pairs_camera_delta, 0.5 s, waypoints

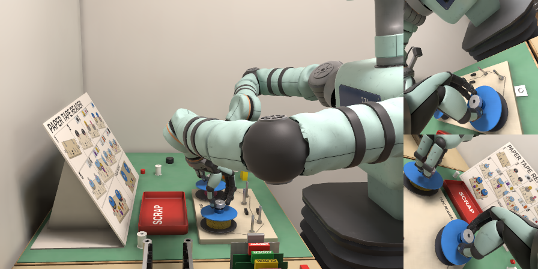R 27 112 1052, -3 97 25, -92 8 -39, 29, tips 12 18 104, 14 60 105, 3 58 104. L 41 152 889, -3 97 24, -72 14 -67, 25, tips 11 -21 103, 20 -58 105, 3 -58 105. Base. Camera 438, 3 -97 -25

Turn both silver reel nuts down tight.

R: position x=+0 y=-1 z=+0 rotation rx=+1.8 ry=-54.6 rz=-13.7 grip=-1 thumb thumb_x=+1 thumb_y=+0 thumb_z=+1 index index_x=+4 index_y=+0 index_z=+0 middle middle_x=+0 middle_y=+0 middle_z=+1 | L: position x=+0 y=+1 z=-1 rotation rx=+1.6 ry=-54.6 rz=-13.2 grip=-2 thumb thumb_x=+0 thumb_y=-1 thumb_z=+0 index index_x=+0 index_y=+0 index_z=+0 middle middle_x=+0 middle_y=+0 middle_z=+0 | base forward=+0 left=+0 turn_left=+0.0
